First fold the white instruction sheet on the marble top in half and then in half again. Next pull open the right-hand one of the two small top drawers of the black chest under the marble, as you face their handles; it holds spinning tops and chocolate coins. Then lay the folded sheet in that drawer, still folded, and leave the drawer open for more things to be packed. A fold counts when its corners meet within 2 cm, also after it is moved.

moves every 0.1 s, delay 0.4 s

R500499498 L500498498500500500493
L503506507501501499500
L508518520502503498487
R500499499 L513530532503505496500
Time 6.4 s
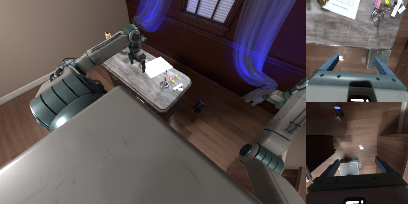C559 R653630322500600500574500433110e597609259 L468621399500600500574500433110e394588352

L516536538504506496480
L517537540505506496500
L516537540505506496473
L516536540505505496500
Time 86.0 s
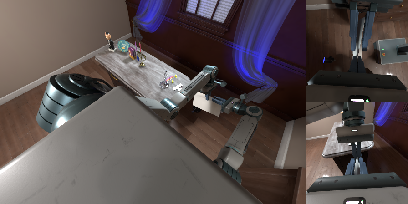C559 R599648354445542572579500561025e571632246 L596659359526591466420500439002e514620317

R518485475500500500510
R525480466
R527478462500500500510
R528477462
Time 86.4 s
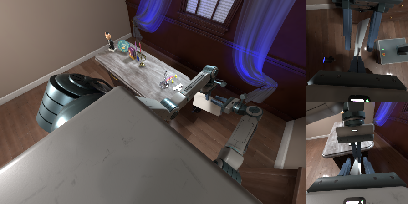C559 R599648354445542572579500561040e571632246 L596659359526591466420500439002e514620317

R526478464 L499498499500497501500
R518484475 L499498500495480507500
L499499500489461514500
L498499500485447519500
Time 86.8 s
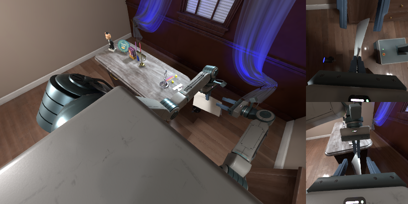C559 R605644347445543572579500561059e577634239 L596659359526591466420500439002e514620317

R499498499 L498499500483442522500
L498499500483440522500
L499498499483439523500
L499498499483439523500
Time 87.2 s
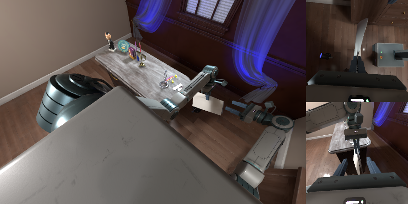C559 R614638336445543572579500561060e583634232 L596659359526591467434492426002e514620318

L499498499483439523500
L499499500483439522500
L499499500483439522500
L498499500483439522500
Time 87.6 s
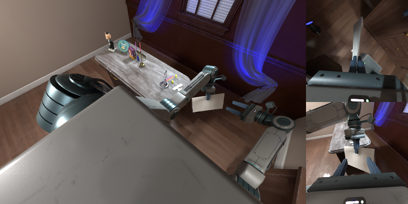C559 R614638336445543572579500561060e583634232 L596659359526591467500465406002e514620317

L498498499483439522500
L499498499483439523500
L499498499483439523500
L499499499483439522500
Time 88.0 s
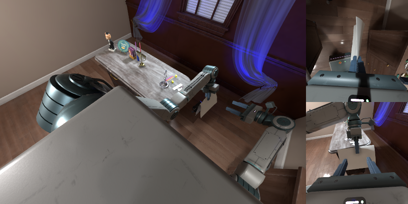C559 R614638336445543572579500561060e583634232 L596659359526591467568459440002e514620317

L499499500484442521500
L499499500488458515500
hold
hold
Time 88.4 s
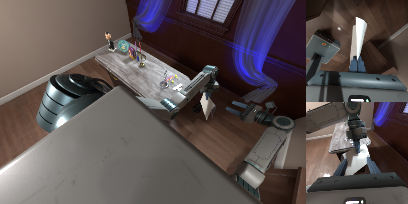C559 R614638336445543572579500561060e583634232 L596659359525591467597476509002e514620317

hold
L499498499500499500500
hold
hold
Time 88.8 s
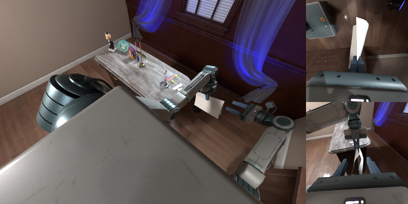C559 R614638336445543572579500561060e583634232 L596659359526591467582498557002e514620317

hold
hold
hold
L498499499
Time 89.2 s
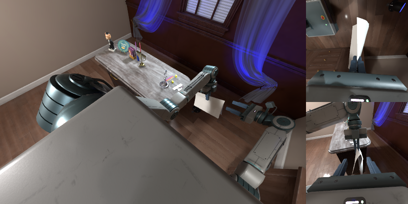C559 R614638336445543572579500561060e583634232 L596659359526591467580500561002e514620317

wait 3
R492504510
R485510521
R480515530
R478516533
R478516533
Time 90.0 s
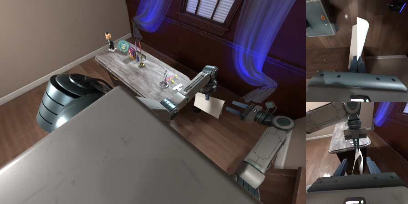C559 R614638336445543572579500561060e583634232 L596659359526591467579500561002e514620317

R478516532501500500496
R480514528
R483512523500500500481 L499498499
R488507514
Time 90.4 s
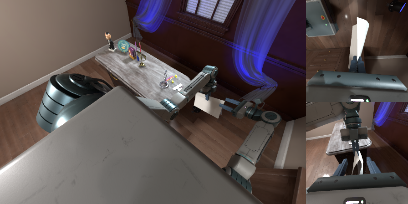C559 R608643345444542572579500561060e578633238 L596659359526591467579500561002e514620317

R492503506500501500486
R495500499
R496499497500500500490
R496498496500500500490
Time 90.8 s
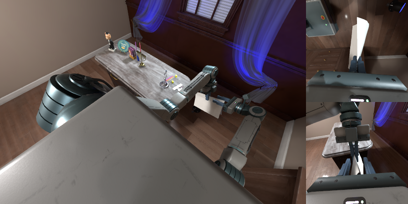C559 R602648354444542572579500561040e574632246 L596659359526591467579500561002e514620317

R497498497500500500495
hold
hold
hold
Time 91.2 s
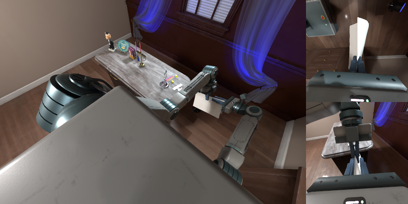C559 R600649355445542572579500561016e572632246 L596659359526591467579500561002e514620317

R499498499500500500490
R499498499500500500494
hold
hold
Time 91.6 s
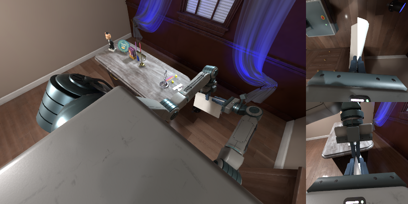C559 R599649355445542572579500561014e571632246 L596659359526591467579500561002e514620317

hold
hold
hold
hold
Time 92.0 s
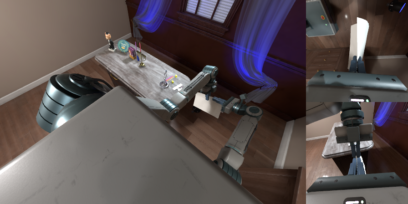C559 R599649355445542572579500561002e571632246 L596659359526591467579500561002e514620317

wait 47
R499499499500500500512
hold
hold
hold
hold
hold
R499498500500500500486
hold
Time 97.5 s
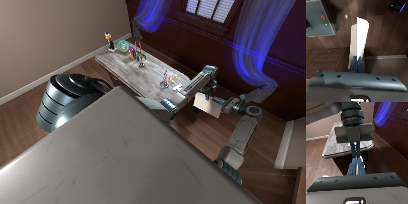C559 R599649355445542572579500561014e571632246 L596659359526591467579500561002e514620317

hold
R499499499
hold
hold
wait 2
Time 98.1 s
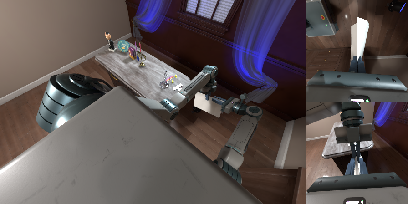C559 R599649355445542572579500561014e571632246 L596659359526591467579500561002e514620317

hold
hold
hold
L499498499500500500538
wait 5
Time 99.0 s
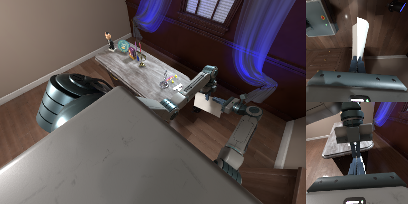C559 R599649355445542572579500561002e571632246 L596659359526591467579500561002e514620317

L499500499
L501507497
L504516494
L507522491
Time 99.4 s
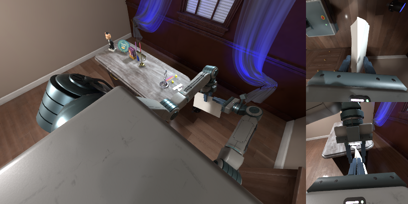C559 R599649355445542572579500561002e571632246 L596659359526591467579500561040e514620317

L507523490
L505516493
L502507496500500500500
L500501498
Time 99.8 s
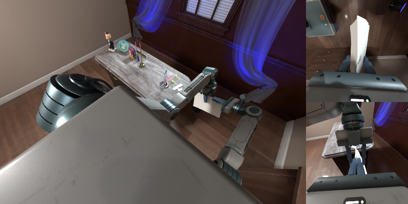C559 R599649355445542572579500561002e571632246 L596661358526591467579500561040e514620317

L499498499500500500460
hold
hold
hold
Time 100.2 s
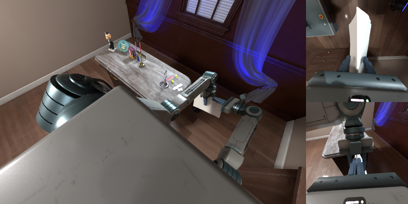C559 R599649355445542572579500561002e571632246 L598668356526591466579500561040e515620315

hold
hold
hold
hold
hold
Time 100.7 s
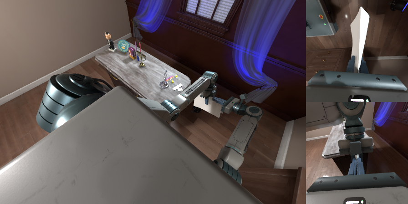C559 R599649355445542572579500561002e571632246 L598668356526591466579500561012e515620315

hold
hold
hold
hold
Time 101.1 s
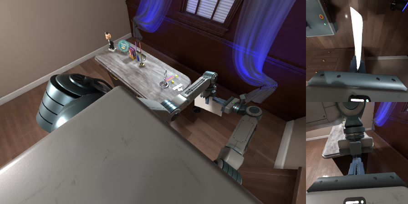C559 R599649355445542572579500561002e571632246 L598668356526591466579500561002e515620315

hold
hold
R499498499500500499528
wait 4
R499499500
R500498498500500500517
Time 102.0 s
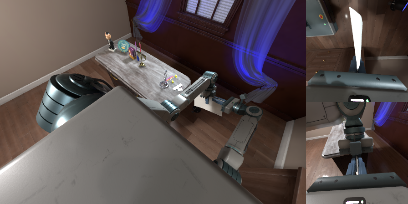C559 R599649355445542572579500561020e571632246 L598668356526591466579500561002e515620315

R508492487
R517484475500500500516 L499498500
R524479465 L497491502
R527477462500500500517 L494483505
R527477461 L492476508
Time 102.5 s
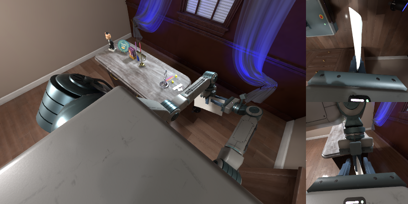C559 R599649355445542572579500561040e571632246 L598668356526591466579500561002e515620315

R525478464 L491476509501503498500
R517484475 L493482508505519492500
R508491487500499500500 L496490504511538485500
R502496496 L498496501515553481500
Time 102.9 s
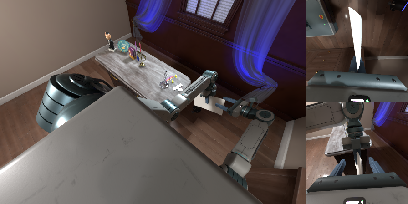C559 R605644347445542572579500561073e576634239 L598667356526591466579500561002e514620316

L499498500517559478500
L499499500517560478500
L499499500517561477500
L498498499517561477500
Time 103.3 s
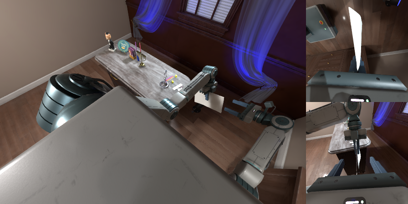C559 R613638336445542572579500561080e582634232 L596660359526590467589491545002e513620318

L498498499516558478500
L499498499512541485500
L499499500507522492500
hold
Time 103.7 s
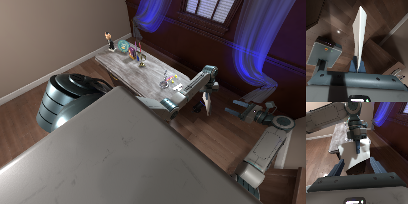C559 R614638336445542572579500561080e583634232 L596660359526591466590465475002e514620318

hold
hold
hold
hold
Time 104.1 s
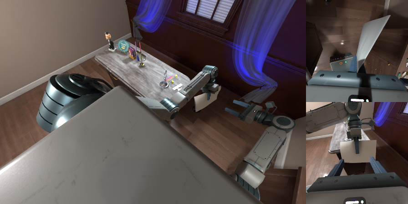C559 R614638336445542572579500561080e583634232 L596660359526591466557458430002e514620318

hold
R489507512500500500510
R479516526500500500520
R471522536
R468524540500500500530
R468524540
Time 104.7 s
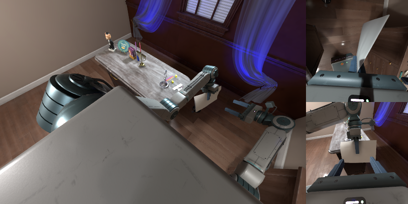C559 R614638336444542572579500561080e583634232 L596660359526591467556458428002e514620318

R468524539
R470522536
R473519533
R479514526
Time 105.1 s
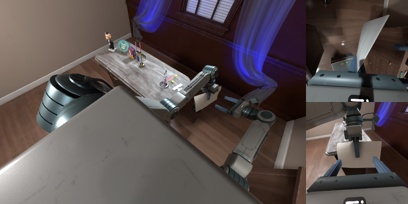C559 R605645348444542572579500561107e576633240 L596660359526591467556458428002e514620318

R484510520500501499489
R488508514
R490506511500501500476
R491505509500500500500
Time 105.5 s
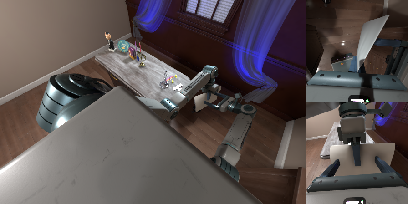C559 R595653360444542571579500562110e569631249 L596660359526591467556458428002e514620318

R493504508500500500490
R494503507500500500490
R495502505500500500490
R495501504500500500490
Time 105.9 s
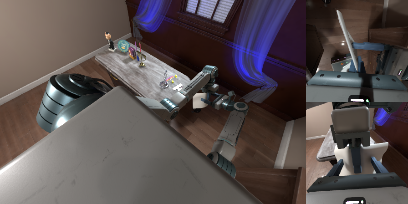C559 R591656365445542572579500561086e567630253 L596660359526591467556458428002e514620317

R496501503500500500490
R497500502
R498501501
R500507498500500500490
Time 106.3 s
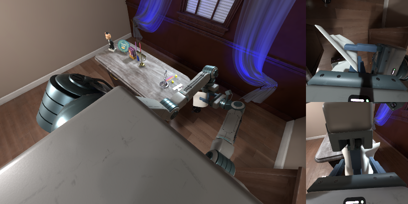C559 R589658367445542572579500561076e566629255 L596660359526591467556458428002e514620317

R502514495500500500490
R505519492500500499490
R506521491
R506521490500500500490
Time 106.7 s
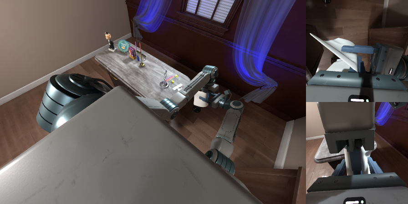C559 R589658369445542572579500561066e566628256 L596660359526591467556458428002e514620317

R506522490500500500490
R506522490500500500490
R505520491
R503514493
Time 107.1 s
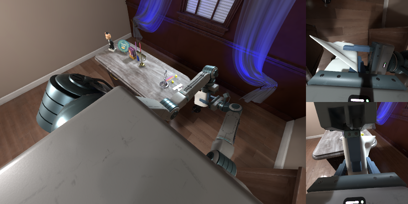C559 R590665367445543572579500561056e567629254 L596660359526591467556458428002e514620317

R502506496500500500492
hold
hold
hold
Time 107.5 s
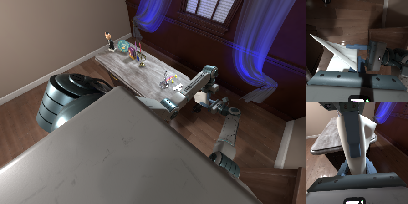C559 R592672364445542572579500561046e570629253 L596660359526591467556458428002e514620317

hold
hold
hold
hold
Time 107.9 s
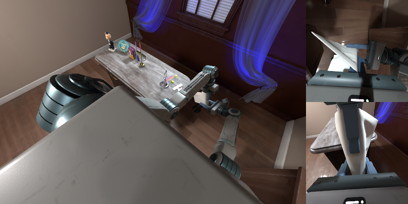C559 R593674363445542572579500561046e570629253 L596660359526591467556458428002e514620318

R499499499500500500490
R499499499500500500490
R499498499500500500490
R499498499500500500490
R499498499500500500491
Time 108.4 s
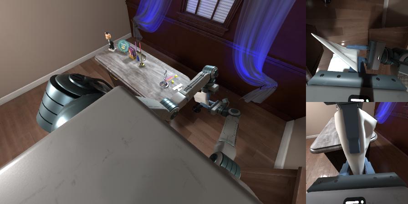C559 R593674363445542572579500561029e570629253 L596660359526591467556458428002e514620317

R499499499500500500491
R499499499500500500495
R499499499501500500495
hold
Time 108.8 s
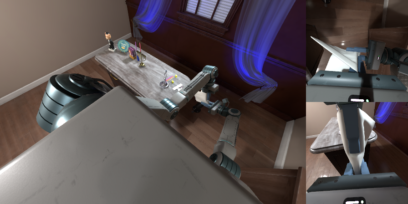C559 R593674363445542572579500561010e570629253 L596660359526591467556458428002e514620317

hold
hold
hold
hold
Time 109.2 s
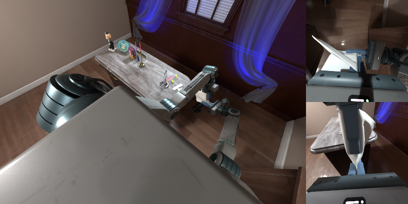C559 R593674363444542572579500561002e570629253 L596660359526591467556458428002e514620317

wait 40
L499498500500500500511
hold
hold
hold
hold
L499498499
R499498499 L499497499
R501503497 L497490501
R502508495 L494482504
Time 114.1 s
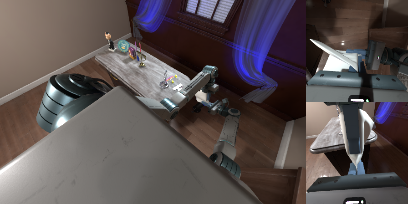C559 R593674363444542572579500561002e570629253 L596660359526591466556458429013e514620318

R503512494 L492476507
R503513494 L492473509
R504513494 L492472509
R504513494 L493474508499497501524
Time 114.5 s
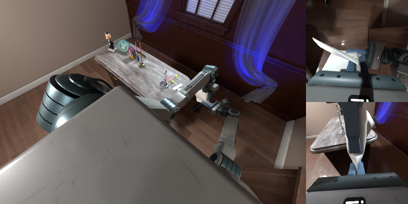C559 R593674363444542572579500561002e571629253 L596659360526591466556458428013e514620318

L494481505494481507500
R501504497 L496490502489462514540
L498496500485447520540
L499498500484441522540
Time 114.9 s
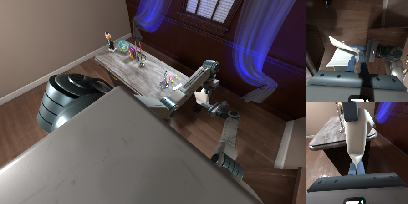C559 R594679361444542572579500561002e573628252 L593651363526591467556458428013e513619320

L499498499483440522540
L499498499483439522540
L499499499483439522535
L498500501483442521500
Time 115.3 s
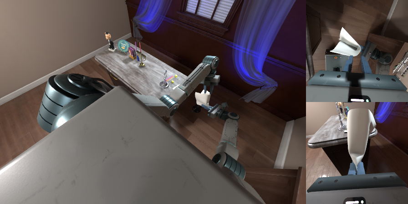C559 R595682360444542572579500561002e574628252 L592646364526591466581461457036e513618322

L491506511488459515500
L482512522
L475517531
L474518532
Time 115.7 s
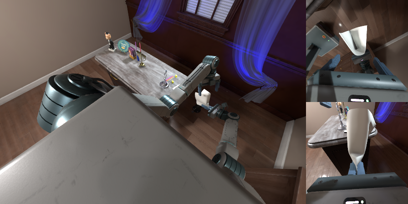C559 R595682360444542572579500561002e574628252 L592646364526591467596479519104e513618322

L481512524
L490505512500500500500
hold
hold
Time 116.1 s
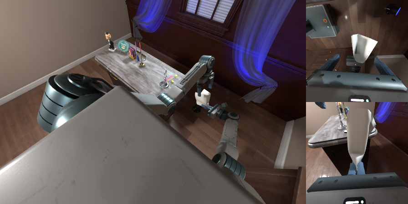C559 R595682360444542572579500561002e574628253 L587650370526591467580499561110e509619326

hold
hold
L499499499
L501499500
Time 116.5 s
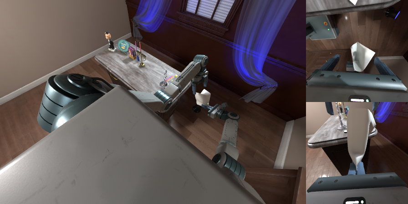C559 R595682360444542572579500561002e574628252 L583653376526590466579500561110e506619330

L509501501
L518504502
L521511500
L519518496501500500493
